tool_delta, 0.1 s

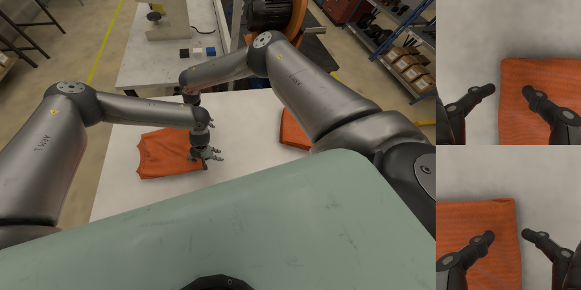R -129 678 451, -9 100 -2, 98 9 19, 36, tips 0 -28 145, 23 102 130, 0 26 146, -23 102 129. L -84 680 257, -8 100 -1, -98 -8 -20, 36, tips 0 28 145, 23 -101 131, 0 -26 147, -23 -98 133. Base. Camera 740, 0 90 44, 100 0 0

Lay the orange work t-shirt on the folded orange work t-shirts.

R504500508500500500499i500500500m500500500r500501499 L504500507500500500501t500500500i500499499m500500500r500495495 B500500500
